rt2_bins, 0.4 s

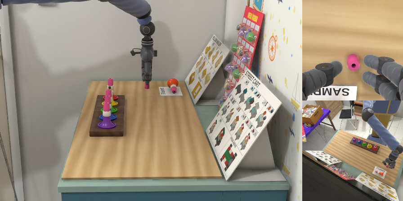R 905 182 60, 1 5 -100, 22 97 5, 33, tips 0 -28 176, 15 27 178, -15 27 178. Base. Camera 315 -2031 695, 25 92 -31, 96 -26 1

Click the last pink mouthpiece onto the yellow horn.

0 128 128 111 128 128 128 224 128 133 128 128 122 128 128 123 128 128 128 128
